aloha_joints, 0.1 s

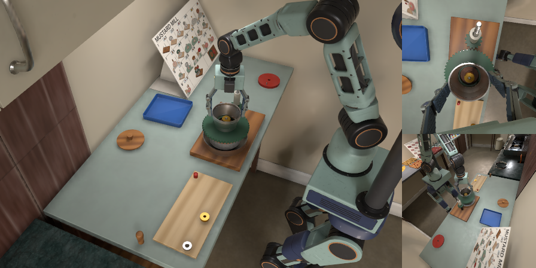R joints -35 22 -41 114 19 50 43, 458 4 172, 1 0 -100, -86 -50 -1, 103. Torso joints 374. Base. Camera 12 888 1070, 37 -59 -72, -85 -53 0
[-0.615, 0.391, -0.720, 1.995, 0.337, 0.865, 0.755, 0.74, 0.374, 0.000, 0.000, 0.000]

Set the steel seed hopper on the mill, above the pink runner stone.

[-0.609, 0.397, -0.717, 1.995, 0.342, 0.860, 0.749, 0.67, 0.374, 0.000, 0.000, 0.000]
